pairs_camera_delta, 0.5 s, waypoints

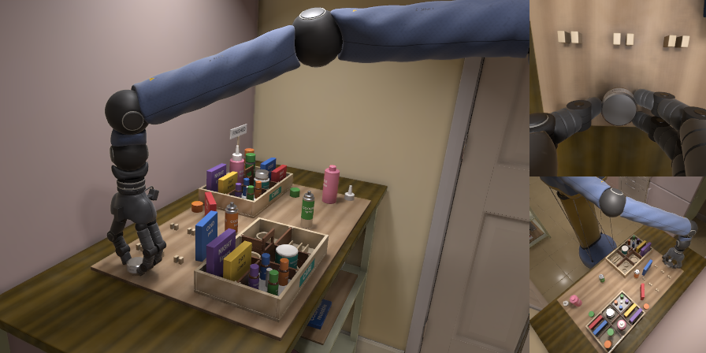R -303 196 982, -5 94 34, 89 20 -42, 36, tips 0 -30 177, 15 28 178, -15 29 178. Base. Camera 568, 5 -94 -34

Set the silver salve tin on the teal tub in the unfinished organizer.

position x=+14 y=-53 z=-19 rotation rx=+0.1 ry=-2.3 rz=-0.8 grip=-17 thumb thumb_x=+0 thumb_y=+11 thumb_z=-3 index index_x=+0 index_y=-8 index_z=-2 middle middle_x=+0 middle_y=-9 middle_z=-2 | base forward=+0 left=+0 turn_left=+0.0
